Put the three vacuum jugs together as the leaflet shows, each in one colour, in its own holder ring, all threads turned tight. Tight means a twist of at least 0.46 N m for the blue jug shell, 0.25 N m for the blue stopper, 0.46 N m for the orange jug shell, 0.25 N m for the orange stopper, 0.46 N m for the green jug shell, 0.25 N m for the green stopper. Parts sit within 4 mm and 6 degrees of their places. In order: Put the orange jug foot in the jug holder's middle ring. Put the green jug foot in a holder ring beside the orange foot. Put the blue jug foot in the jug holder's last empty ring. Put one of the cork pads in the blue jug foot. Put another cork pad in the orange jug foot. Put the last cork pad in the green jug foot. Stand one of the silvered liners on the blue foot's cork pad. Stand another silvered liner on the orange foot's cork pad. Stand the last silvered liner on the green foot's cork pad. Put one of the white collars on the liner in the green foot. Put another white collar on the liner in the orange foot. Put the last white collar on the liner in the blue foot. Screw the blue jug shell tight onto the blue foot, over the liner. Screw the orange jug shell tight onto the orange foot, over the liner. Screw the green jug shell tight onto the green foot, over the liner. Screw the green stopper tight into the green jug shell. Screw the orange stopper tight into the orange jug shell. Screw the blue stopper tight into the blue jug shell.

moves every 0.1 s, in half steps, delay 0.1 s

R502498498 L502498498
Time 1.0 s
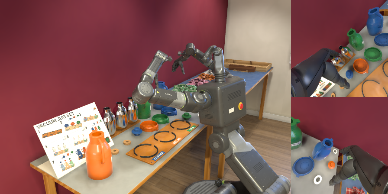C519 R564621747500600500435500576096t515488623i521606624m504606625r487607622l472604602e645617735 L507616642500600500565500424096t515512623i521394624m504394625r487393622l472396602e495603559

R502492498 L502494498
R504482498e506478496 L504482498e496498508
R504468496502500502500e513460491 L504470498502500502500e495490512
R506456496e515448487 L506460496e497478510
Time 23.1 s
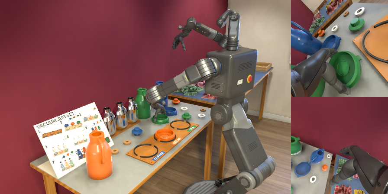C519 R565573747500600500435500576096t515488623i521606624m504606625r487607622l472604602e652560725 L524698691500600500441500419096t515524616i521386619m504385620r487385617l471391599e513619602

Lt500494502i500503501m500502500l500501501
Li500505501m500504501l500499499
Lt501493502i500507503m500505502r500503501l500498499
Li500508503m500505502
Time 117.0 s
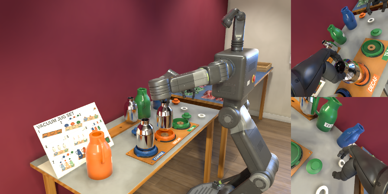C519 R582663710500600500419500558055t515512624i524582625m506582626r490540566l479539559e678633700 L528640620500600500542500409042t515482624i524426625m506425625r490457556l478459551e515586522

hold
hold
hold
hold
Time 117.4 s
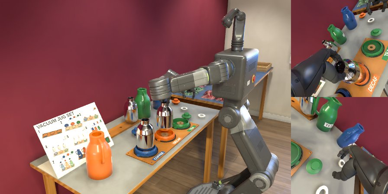C519 R582663710500600500419500558055t515512624i524582625m506582626r490540566l479539559e678633700 L528640620500600500542500409042t515482624i524426625m506425625r490457556l478459551e515586522

hold
hold
L500498502
hold
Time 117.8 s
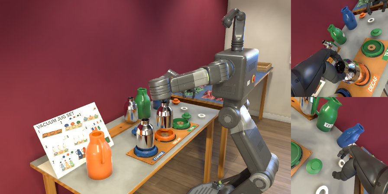C519 R582663710500600500419500558055t515512624i524582625m506582626r490540566l479539559e678633700 L528640620500600500542500409042t515482624i524426625m506425625r490457556l478459551e515586522

L500498502
hold
hold
hold
L502512500
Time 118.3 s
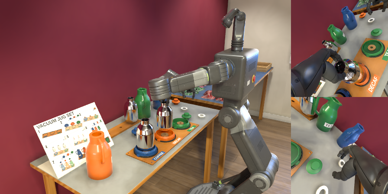C519 R582663710500600500419500558055t515512624i524582625m506582626r490540566l479539559e678633700 L528640620500600500542500409042t515482624i524426625m506425625r490457556l478459551e515586523

L504526500500500498500
L504536498
L502536498
L502530500
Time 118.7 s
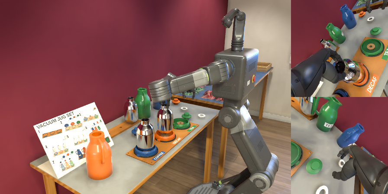C519 R582663710500600500419500558055t515512624i524582625m506582626r490540566l479539559e678633700 L529646620501600500542499409042t515482624i524426625m506425625r490457556l478459551e516588523

L502520500t503471493m499515496l500499500
L502508500
L500502500
hold
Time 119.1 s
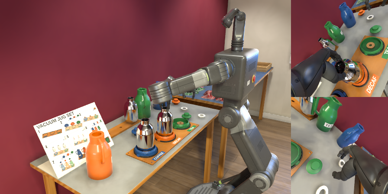C519 R582663710500600500419500558055t515512624i524582625m506582626r490540566l479539559e678633700 L529650620501600500542499409042t515483624i523426625m505426625r490457556l478458551e516591523

hold
L500502500500500498500t503477495i499512497m500511497
Lt501492499i500504499m500504499
Lt500501500i500499500m500499500
Lt500501500i500498500
Lt500501500i500498500m500498500
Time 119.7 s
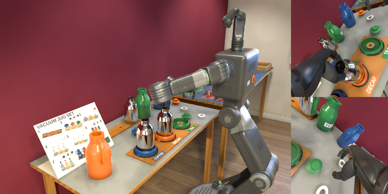C519 R582663710500600500419500558055t515512624i524582625m506582626r490540566l479539559e678633700 L529650620502600500542499409044t515484624i524426625m505425625r490457556l478458551e516591523

Lt500501500i500498500m500498500
Lt500505500i500495500m500494500r500501501l500501501
Lt500509500i500490500m500490500r500501502
Li500490500m501490500r500502506l500501504
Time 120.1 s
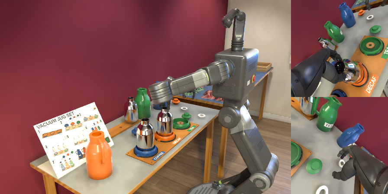C519 R582663710500600500419500558055t515512624i524582625m506582626r490540566l479539559e678633700 L529650620502600500542499409050t515487624i524423625m505422626r490457556l478458551e516591523

Li500493500r500501504l501503505
Lr500502504l501502506
Lr500502503
Lr500501503l500499503
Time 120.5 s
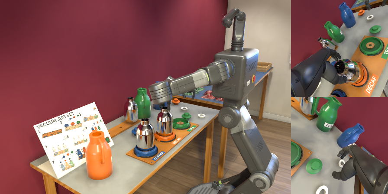C519 R582663710500600500419500558055t515512624i524582625m506582626r490540566l479539559e678633700 L529650620502600500542499409067t515494624i524413625m506412626r490460561l478461556e516591523

Ll501500502
Lr500500502
Lr500499502
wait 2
L500482498
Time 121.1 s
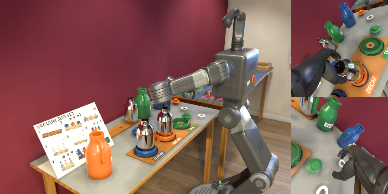C519 R582663710500600500419500558055t515512624i524582625m506582626r490540566l479539559e678633700 L529650620502600500542499409068t515495624i524413625m506412626r490460566l479461560e516591523

L498464502
L485446515500498500500e489470513
L470442534500494500500
L444458561500488500500
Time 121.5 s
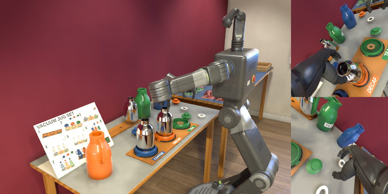C519 R582663710500600500419500558055t515512624i524582625m506582626r490540566l479539559e678634700 L527644621502600500542499409068t515495624i524413625m506412626r490460566l479461560e515588524

L425478581500484502500
L414492593500480502500
L412500593500476502500
L412502593502474502500e488504597
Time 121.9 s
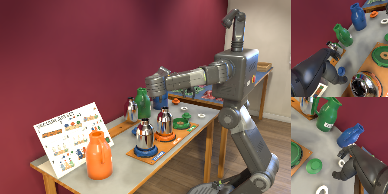C519 R582663710500600500419500558055t515512624i524582625m506582626r490540566l479539559e678634700 L513638636501600500551499414068t515495624i524413625m506412626r490460566l479461560e510586538

L414502593502474502500e492498596
L414502593502472502500
L414504593500472502500
L414504591500474502500
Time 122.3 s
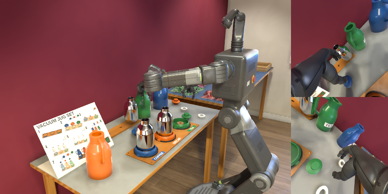C519 R582663710500600500419500558055t515512624i524582625m506582626r490540566l479539559e678634700 L495639656501600500566499425068t515495624i524412625m506412626r490460566l479461560e509587558

L412504591502476504500
L421504581502480504500e531498610
L429504574502484504500e539496607
L447500553502490504500e535494586
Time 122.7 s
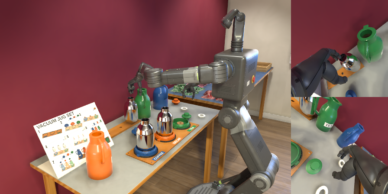C519 R581663710500600500419500558055t515512624i524582625m506582626r490540566l479539559e678634700 L478640674501600500578499437068t515495624i524412625m506412626r490460566l479461560e513588581

L464502536500494502500e534500566
L481498515
L492498503502498502500
hold
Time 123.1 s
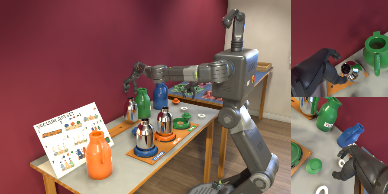C519 R582663710500600500419500558055t515512624i524582625m506582626r490540566l479539559e678634700 L470641683501600500581499441068t515495624i524412625m506412626r490460566l479461560e519587596

L500500496
hold
hold
hold
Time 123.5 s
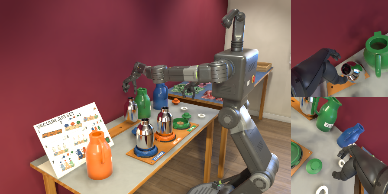C519 R582663710500600500419500558055t515512624i524582625m506582626r490540566l479539559e678634700 L469641683500600500581500442068t515495624i524412625m506412626r490460566l479461560e519587595

hold
hold
L500496494
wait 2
L500498496
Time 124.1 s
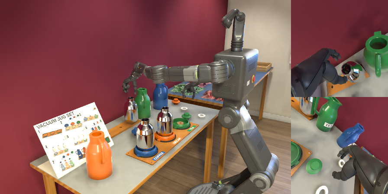C519 R582663710500600500419500558055t515512624i524582625m506582626r490540566l479539559e678634700 L469641683500600500581500442068t515495624i524412625m506412626r490460566l479461560e519587595

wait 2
L500508496
L498520496
L498532498
L498536498
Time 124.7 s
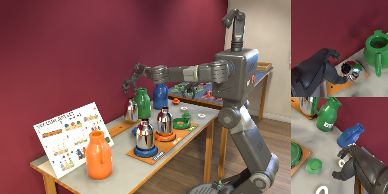C519 R582663710500600500419500558055t515512624i524582625m506582626r490540566l479539559e678634700 L469643683500600500581500442068t515495624i524412625m506412626r490460566l479461560e519588595

L500538498
L500532498
L500526498
L500520496
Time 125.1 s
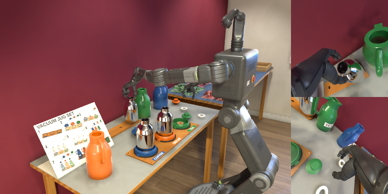C519 R582663710500600500419500558055t515512624i524582625m506582626r490540566l479539559e678634700 L469651683500600500581500442068t515495624i524412625m506412626r490460566l479461560e521592597

hold
L500502498
hold
hold
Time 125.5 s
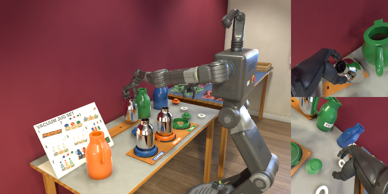C519 R582663710500600500419500558055t515512624i524582625m506582626r490540566l479539559e678634700 L469654683500600500581500442068t515495624i524412625m506412626r490460566l479461560e522594597

hold
Lt500495500i500505500m500505500
hold
Lt500495500i500505500m500505500
Lt500496500i500505500m500505500
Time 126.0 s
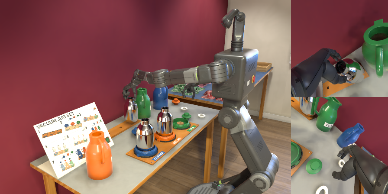C519 R582663710500600500419500558055t515512624i524582625m506582626r490540566l479539559e678634700 L469654683500600500581500442061t515491624i524416625m506416626r490460566l479461560e522594597

Lt500496500i500505500m500505500
Lt500496500i500505500m500505500
Lt500496500i500505500m500505500
Lt500496500i500505500m500506500
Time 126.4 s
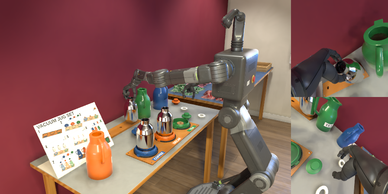C519 R582663710500600500419500558055t515512624i524582625m506582626r490540566l479539559e678634700 L469654683500600500581500442050t515487624i524422625m506421626r490460566l479461560e522594597

Lt500496500i500505500m500506500
Lt500500499i500501500m500501500
Lt501489498i499504499m500504498r500500499l500500499
L502498496t502477496i499509498m500509497r500500497l500500497
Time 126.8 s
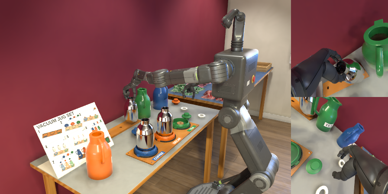C519 R582663710500600500419500558055t515512624i524582625m506582626r490540566l479539559e678634700 L469654683500600500581500442046t515486624i524425626m506425626r490460566l479461560e522594597

Lt502470493i499514497m500513495
Lr500500497l501500497
Lt502471493i498516497m499515496r500500497l501499497
Lm499515496
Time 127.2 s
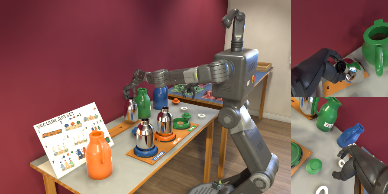C519 R582663710500600500419500558055t515512624i524582625m506582626r490540566l479539559e678634700 L469654683500600500581500442042t515483624i524426625m507426625r490460562l479461556e522594597

Lr500500497l500500498
Lt502474494i499514497m500513496r500500497l500500498
Lt502479496i499511498m500510497l500500498
L500496498r500499498l500499498
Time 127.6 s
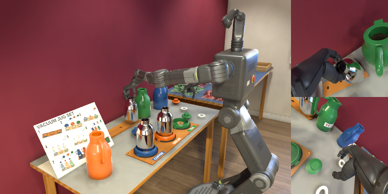C519 R582663710500600500419500558055t515512624i524582625m506582626r490540566l479539559e678634700 L469654683500600500581500442042t515483624i524426625m506427625r490460559l479460553e522594597

L500486498
L500472498l500499499
L500452496t501477496m500511497r499499499l500499499
L506440492500502500500t502474494i499513497m500512496
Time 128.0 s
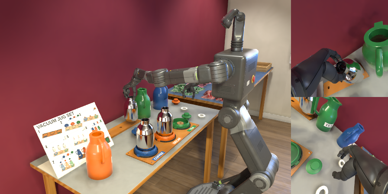C519 R582663710500600500419500558055t515512624i524582625m506582626r490540566l479539559e678634700 L469651683500600500581500442042t515484624i524426625m506427625r491459557l479459552e521593597

L528438476t502471493i498514497m500513496r499499499l500499499e471470454
L553448455498504500500t502470492i498515496m500514495r500498499e460472427
L570466440498506500500e461484413
L578480435500506498500e467490416
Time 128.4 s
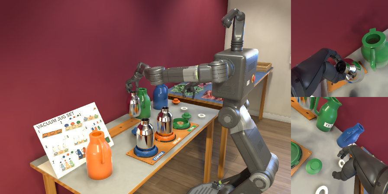C519 R582663710500600500419500558055t515512624i524582625m506582626r490540566l479539559e678633700 L476640677499600500580500440042t515483624i524426625m507427625r490458556l478458551e515587588

L580486435500506498500
L582488439500508498500
L590490445498510498500
L593490452498510500500
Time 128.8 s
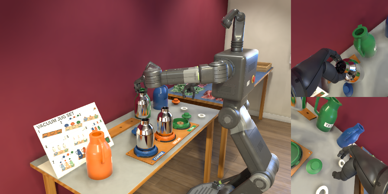C519 R582663710500600500419500558055t515512624i524582625m506582626r490540566l479539559e678634700 L492638665500600500577501436042t515483624i524426625m507427625r490457556l478458551e510586571

L597490460500508500500e496496472
L596490466500508498500e497494482
L600490476498510498500e500496500
L601490484498510498500e501500512
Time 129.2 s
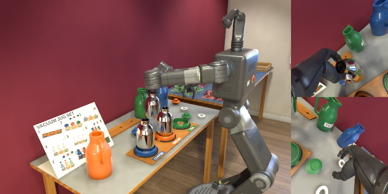C519 R582663710500600500419500558055t515512624i524582625m506582626r490540566l479539559e678634700 L512636658499600500573501431042t515483624i524426625m507427625r490457556l478458551e509586564

L605490495500510498500e504500528
L604490502500510500500e507502543
L604490510500508500500e512502559
L599492516500508500500e516500567
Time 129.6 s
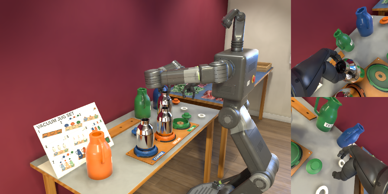C519 R582663710500600500419500558055t515512624i524582625m506582626r490540566l479539559e678634700 L533635657499600500568501427042t515483624i524426625m507427625r490457556l478458551e510586569

L597496518498508498500
L591500518498506498500
L579510515500504500500
L559518512500504500500
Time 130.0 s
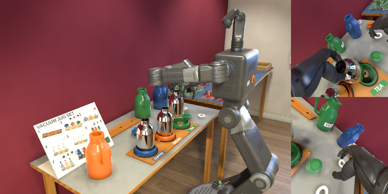C519 R582663710500600500419500558055t515512624i524582625m506582626r490540566l479539559e678634700 L552635662500600500565500424042t515483624i524426625m507427625r490457556l478458551e513587583

L538522506
L518522501
L506512498
hold
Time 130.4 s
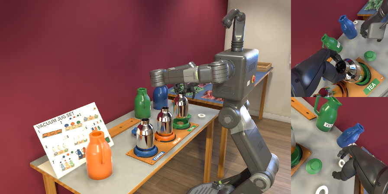C519 R582663710500600500419500558055t515512624i524582625m506582626r490540566l479539559e678634700 L559640663500600499563499423042t515483624i524426625m507427625r490457556l478458551e517591590

hold
hold
hold
hold
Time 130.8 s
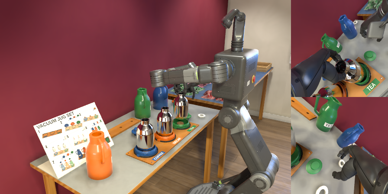C519 R582663710500600500419500558055t515512624i524582625m506582626r490540566l479539559e678634700 L559640663500600499563499423042t515483624i524426625m507427625r490457556l478458551e517592590

hold
L500512498502500500500
L498526500
L498536498
L498536500e502512498
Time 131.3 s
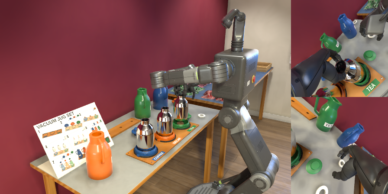C519 R582663710500600500419500558055t515512624i524582625m506582626r490540566l479539559e678634700 L559644664500600500563500423042t515483624i524426625m507427625r490457556l478458551e517594589

L500530498e502512498
L500520498e502510498
hold
hold
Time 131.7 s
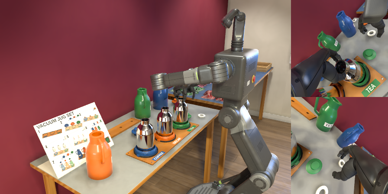C519 R582663710500600500419500558055t515512624i524582625m506582626r490540566l479539559e678634700 L559650664500600500563500423042t515483624i524426625m507427625r490457556l478458551e518597589

hold
L500502498t501478495i499511498m499511497
Lt500492499i500504499m500504499
Lt500501500i500499500m500499500
Lt500501500i500499500
Lt500501500i500498500m500498500
Lt500502500i500498500m500498500
Lt500505500i500494500m500494500r500501501l500501501
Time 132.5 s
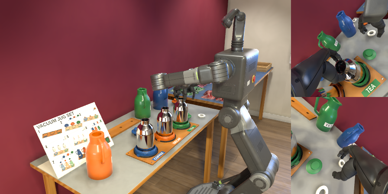C519 R582663710500600500419500558055t515512624i524582625m506582626r490540566l479539559e678634700 L559650664500600500563500423046t515485624i524424625m506425625r490457556l478458551e518597589

Lt500509500i500489500m500489500r500501502
Lt500508500m500490500r500502506l501502505
Lt500505500r500501504l501501504
Lr500501507l501501506
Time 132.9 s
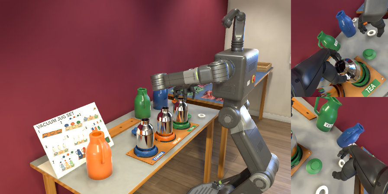C519 R582663710500600500419500558055t515512624i524582625m506582626r490540566l479539559e678634700 L559650664500600500563500423064t515493624i524414625m506414625r490458558l478459552e518597589

hold
Lr500501503l500501504
Lt500499500r500500502
hold
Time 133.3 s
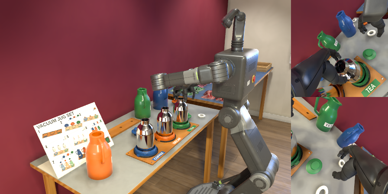C519 R582663710500600500419500558055t515512624i524582625m506582626r490540566l479539559e678634700 L559650664500600500563500423068t515495624i524412625m507412625r490460565l479461559e518597589

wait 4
L498500498
hold
hold
L500498498
hold
R500502504t500494500i500506500m500505500 L500488498
R499510516t500491500i500510500m500509500 L500474498
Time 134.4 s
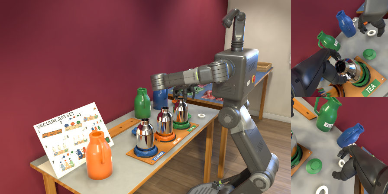C519 R582663710500600500419500558055t515512624i524582625m506582626r490540566l479539559e678634700 L559651664500600500563500423067t515494624i524412625m507412625r490459566l478461560e518597589

R496526538 L493454492
R494540558t500495500 L479434483
R493554578i500501500 L456428465500498500500e473456456
R492562590 L433436446500494498500e465452426
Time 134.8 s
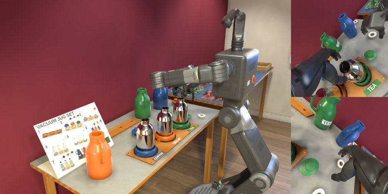C519 R581668718500600500419500558073t515503625i524591625m506591626r490540566l479539559e679633700 L557642662500600500563500423067t515494624i524412625m506412625r490459566l478461560e516593587

R492564592 L414446431500492498500
R493560584 L406452426500492500500
R494546568 L406456426500492500500
R497534550 L408456426500490500500
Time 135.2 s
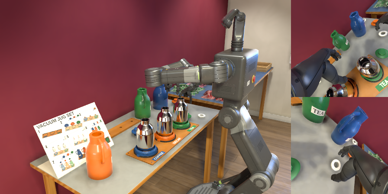C519 R579682736500600500419500558074t515502625i524591625m506591626r490540566l479539559e675633702 L541631650501600501567500426067t515494624i524412625m506412625r490459566l478461560e509585568

R498520528 L406458426500490500500e499470388
L406460426500490502500
L407458424500490502500
R500496498 L407458424500490500500
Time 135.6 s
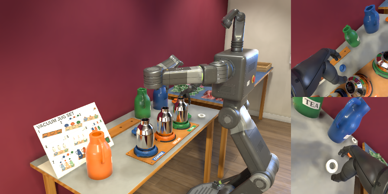C519 R579687744500600500419500558074t515502625i524591625m506591626r490540566l479539559e672633703 L522622635500600501572500431067t515494624i524412625m506412625r490459566l478461560e509579544

L406458426500490500500
L406460428500490500500
L406460428500490500500e526482430
L406460426500490500500
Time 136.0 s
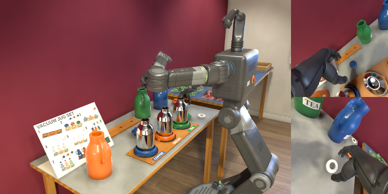C519 R579686743500600500419500558074t515502625i524591625m506591626r490540566l479539559e672633703 L503614620500600501577500436067t515494624i524412625m506412625r490459566l478461560e514577525

L412460428500492502500
L418464435500494502500
L435470450500496500500
L452478463500496500500
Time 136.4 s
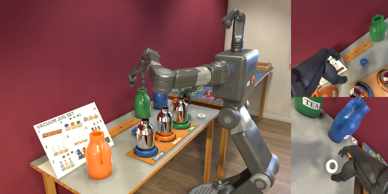C519 R579686743500600500419500558074t515502625i524591625m506591626r490540566l479539559e672634703 L484606605500600501580501440067t515494624i524412625m506412625r490459566l478461560e519575514

L473486478
hold
hold
hold
